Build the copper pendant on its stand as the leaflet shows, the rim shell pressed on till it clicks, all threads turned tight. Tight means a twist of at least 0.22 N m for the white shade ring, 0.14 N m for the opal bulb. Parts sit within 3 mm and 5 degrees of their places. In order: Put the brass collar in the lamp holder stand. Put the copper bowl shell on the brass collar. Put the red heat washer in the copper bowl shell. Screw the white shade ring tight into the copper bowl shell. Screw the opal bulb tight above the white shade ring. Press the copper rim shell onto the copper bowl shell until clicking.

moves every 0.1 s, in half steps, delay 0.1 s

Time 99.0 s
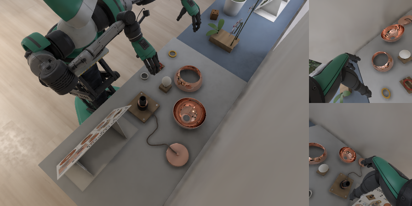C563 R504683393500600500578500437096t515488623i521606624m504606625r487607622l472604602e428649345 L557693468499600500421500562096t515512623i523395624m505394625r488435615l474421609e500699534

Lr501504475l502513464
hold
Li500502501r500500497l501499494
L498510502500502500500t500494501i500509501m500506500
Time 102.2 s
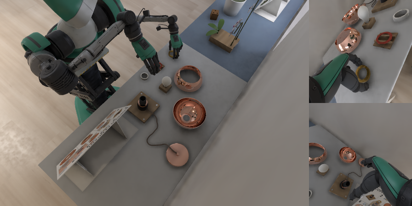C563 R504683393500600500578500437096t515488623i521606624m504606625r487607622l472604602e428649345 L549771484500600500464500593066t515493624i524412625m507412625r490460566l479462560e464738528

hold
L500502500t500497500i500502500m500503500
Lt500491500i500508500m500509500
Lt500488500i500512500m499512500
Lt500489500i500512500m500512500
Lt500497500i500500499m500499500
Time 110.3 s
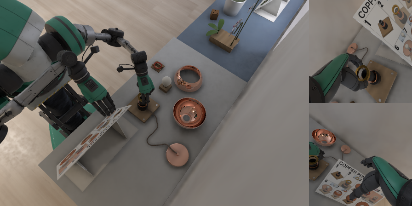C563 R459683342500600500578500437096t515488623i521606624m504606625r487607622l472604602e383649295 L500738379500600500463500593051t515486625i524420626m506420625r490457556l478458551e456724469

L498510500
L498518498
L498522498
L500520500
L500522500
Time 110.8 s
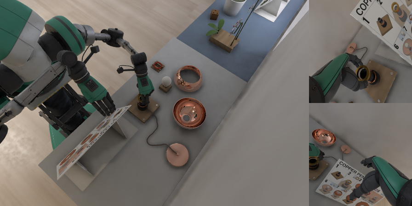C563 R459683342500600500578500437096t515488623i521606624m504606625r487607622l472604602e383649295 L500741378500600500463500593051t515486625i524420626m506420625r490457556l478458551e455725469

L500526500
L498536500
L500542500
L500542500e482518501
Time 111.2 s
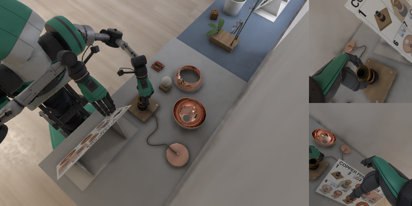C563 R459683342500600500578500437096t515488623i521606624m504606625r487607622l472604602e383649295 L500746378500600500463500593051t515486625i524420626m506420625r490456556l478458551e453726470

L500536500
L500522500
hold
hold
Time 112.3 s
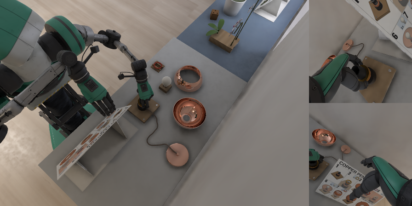C563 R459683342500600500578500437096t515488623i521606624m504606625r487607622l472604602e383649295 L500754378500600500463500593054t515488625i524419625m507418625r490457556l478458551e450729470

Lt500506500i500495500m500494500r500501501l500501501
Lt500506500i500494500r500501502
Lr500502506l501502505
Lr500501504l501501504
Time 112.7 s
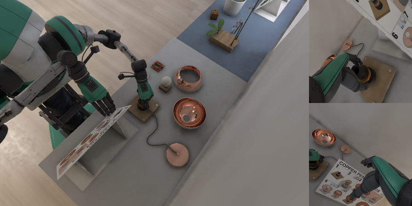C563 R459683342500600500578500437096t515488623i521606624m504606625r487607622l472604602e383649295 L500754378500600500463500593064t515492625i524414625m507413625r490457556l478459551e450729470

Lr500502507l501501506
hold
Lr500501505l501501504
Lr500500502l500500502
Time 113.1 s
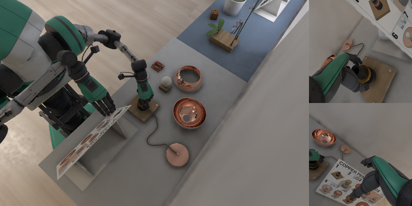C563 R459683342500600500578500437096t515488623i521606624m504606625r487607622l472604602e383649295 L500754378500600500463500593067t515494625i524412625m507412625r490460564l478461557e450729470

hold
L498500500r500500501
L498490500
L498470500
L500446500
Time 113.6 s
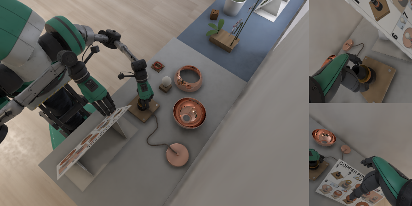C563 R459683342500600500578500437096t515488623i521606624m504606625r487607622l472604602e383649295 L500753378500600500463500593067t515495625i524412625m507412625r490460566l478461559e450729470

L502432500500502500500
L510438499502518500500t500495500i500506500m500506500
L524460497506540501500t500490500i500511500m500511500
L538482495510558503500t500489500i500512500m500512500e554476452
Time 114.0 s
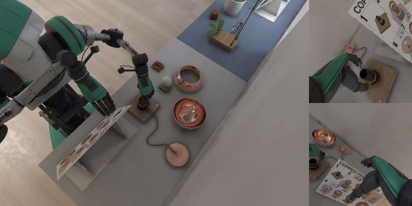C563 R458683342500600500578500437096t515488623i521606624m504606625r487607622l472604602e383649295 L501741378500600501470499596063t515493625i524415625m507415625r490460566l478461559e455725468

L544494494512568502500t500489500i500512500m500512500e554480438
L545496492512572500500t500490500i500507500m500510500e552482428
L544496494512572498500t500491500i500505500m500505500
L542496494512572496500t500497500i500504500m500503500
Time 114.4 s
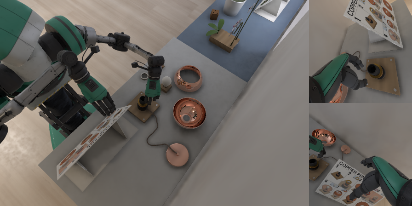C563 R459683342500600500578500437096t515488623i521606624m504606625r487607622l472604602e383649295 L510739377501600509517491598036t515479625i524428625m507430625r490460566l478461559e466721457

L542496494511572494500i500501500
L541498492511572492500t500497499i499503499m500504499r500500499e537456434
L541500492509572491500t500498500i500501500m500501500r500500499e534446443
L542500494509570491500t500496499i500502500m500501500e531438451
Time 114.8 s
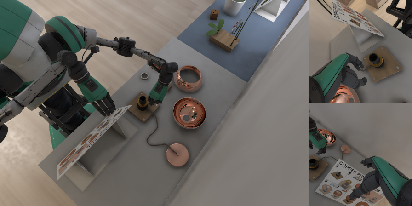C563 R459683342500600500578500437096t515488623i521606624m504606625r487607622l472604602e383649295 L518739377511598514561482577029t515476624i523431625m507432625r490460566l478461559e474714443

L540502496507570489500t500493499i500504500m500502500r500500498l501500498e526442452
L540504498506572487500t499500500i500500501m500499500r500500501l501500500e520446455
L540506496504572487500i500499500r500500501e512458454
L540510498504572485500t500504501
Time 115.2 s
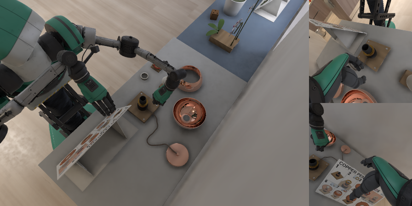C563 R459682342500600500578500437096t515488623i521606624m504606625r487607622l472604602e383649295 L527740376524596511588474539024t515472624i524433626m507433625r490460565l479461559e479703433

L540512496502572486500
L540512498500572486500
L540514498498572486500
L536514499498564488500
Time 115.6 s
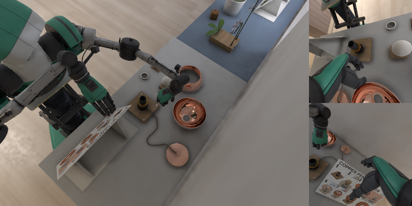C563 R459683342500600500578500437096t515488623i521606624m504606625r487607622l472604602e383649295 L536742375534594497594465493028t515475625i524432625m507432625r490460566l479461559e481698425

L528510500499552490500
L518506499499534492500
L508502501499518496500
L502500500
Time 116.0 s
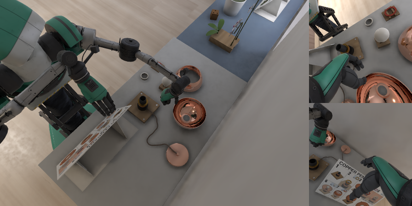C563 R459683342500600500578500437096t515488623i521606624m504606625r487607622l472604602e383649295 L541744375537592484584460463028t515475625i524432625m507432625r490460566l479461559e481697422

hold
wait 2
L508514499t500497500i500502500m500502500
L514528500t500495499m500501500
L518540497t501487497i499505499m500505499r500500498l500500498
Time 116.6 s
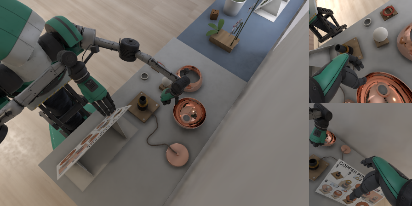C563 R459683342500600500578500437096t515488623i521606624m504606625r487607622l472604602e383649295 L542745375537592484584460463028t515475625i524432625m507432625r490460566l479461559e481697421

L516540498t500497499i500501500m500501500r500499500l500501500
L512538496t500493498i500503499m500504499r500500499l500500499
L508530497t499506502i501499501m500499501r500500501l500500501
L504518497
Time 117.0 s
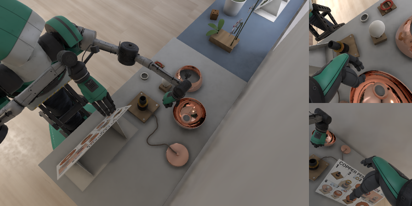C563 R459683342500600500578500437096t515488623i521606624m504606625r487607622l472604602e383649295 L545753374537592484584460463017t516467623i523435625m507435625r490460565l479461559e480697416

L502506500i500498501
hold
Lt500496500i500504500m500503500
Lt500493500i500506500m500505500
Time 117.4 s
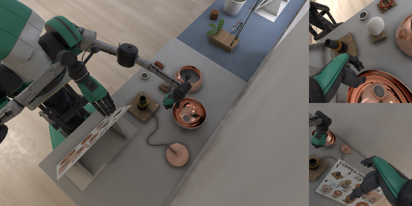C563 R459683342500600500578500437096t515488623i521606624m504606625r487607622l472604602e383649295 L546755374537592484584460463023t515472625i524434626m507434625r490460566l479461559e479698414

Li500506500m500505500
Lt500494500i500506500m500506500
Lt500495500i500506500m500506500
Lt500495500i500506500m500506500
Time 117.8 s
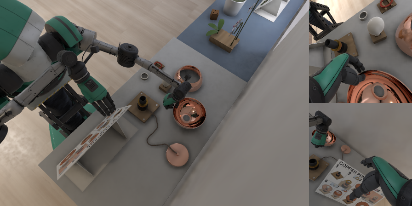C563 R459683342500600500578500437096t515488623i521606624m504606625r487607622l472604602e383649295 L546755374537592484584460463008t515464625i524441626m507441626r490460566l479461559e479698414

Lt500499500i500507500m500506500
Lt500500499m500506499
Lt501486495i498507497m499506497r500500499
Lt504468486i496513493m499512493r500500497l500500498
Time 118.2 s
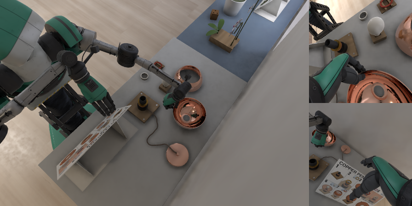C563 R459683342500600500578500437096t515488623i521606624m504606625r487607622l472604602e383649295 L545755374537592484584460463002t515464625i524448626m507447626r490460566l479461559e479698414

Lt507455474i495519489m498518488
Lt507456473i495520489m498519488r500500497l501500497
Lm497520487r500500497
Li496521489l501499498
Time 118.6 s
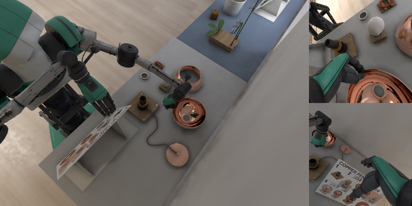C563 R459683342500600500578500437096t515488623i521606624m504606625r487607622l472604602e383649295 L546755374537592484584460463000t514460624i522449625m506447625r490460563l479461557e479698414

Lr500500497l501499498
Lr500500497l500500498
L500496498l500500498
Lr500499497l500500498
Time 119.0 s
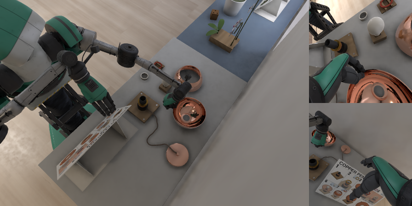C563 R459683342500600500578500437096t515488623i521606624m504606625r487607622l472604602e383649295 L545755374537592484584460463000t514460624i523448625m506447625r490460559l479460554e479698414

hold
Lt508458474l500499498
hold
Lr499499499
L500488500
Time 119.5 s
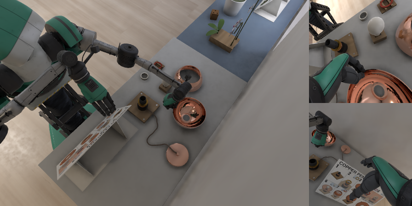C563 R459683342500600500578500437096t515488623i521606624m504606625r487607622l472604602e383649295 L545755374536592484584460463000t514460624i523448625m506447625r490459557l478459552e479698413

L500474500
L500460500r500498499l500499499
L500450500
L500448500
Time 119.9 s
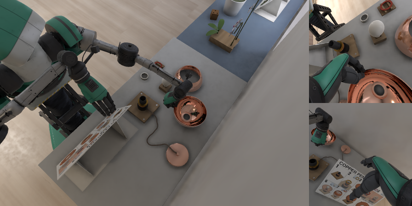C563 R459683342499600500578500437096t515488623i521606624m504606625r487607622l472604602e383649295 L545750374536592484584460463000t514460624i523448625m506447625r490457556l478458551e479696414

L500456500
L500472500
L500486500
hold
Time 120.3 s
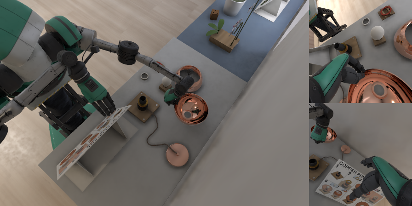C563 R459683342500600500578500437096t515488623i521606624m504606625r487607622l472604602e383649295 L545743374536592484584460463000t514460624i523448625m506447625r490457556l478458550e480693415

hold
L500498500497500496500
hold
hold
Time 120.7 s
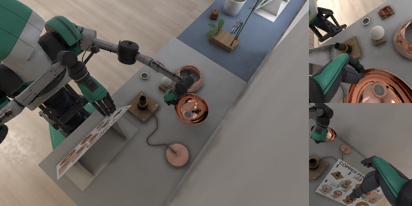C563 R459683342500600500578500437096t515488623i521606624m504606625r487607622l472604602e383649295 L546743374537591484584460463000t514460624i523448625m506447625r490457556l478458550e480693415

R489498481 L482488503
R478498461 L461478508e509510561
R465496434 L435464515499498496500e511504593
R456494417 L416454518e508488600
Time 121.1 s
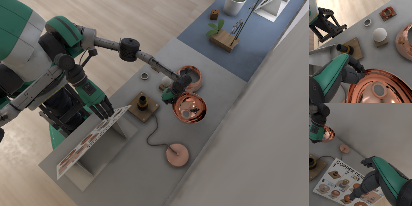C563 R457683337500600500578500437096t515488623i521606624m504606625r487607622l472604602e380650292 L541741374537591484584459463000t514460624i523448625m506447625r490457556l478458550e481695421

R450496404 L400452522500500498500e502474601
R448494400 L396452521t506458474i495520489e496462589
R447496398 L396452521500500500500e492470574
R447496398 L398452520e489484562
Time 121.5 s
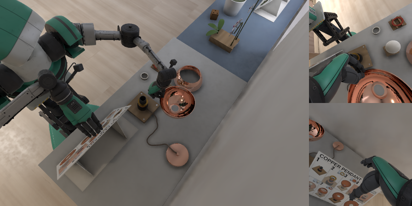C563 R447682318500600500578500437096t515488623i521606624m504606625r487607622l472604602e366654281 L522732378539591484583458464000t514460624i524448625m506447625r490457556l478458550e481691440

R449496398 L398452522500500500500i494519491e487486554
R449494398 L398452522
R449494398 L396456523
R447494398 L396464521500498500500
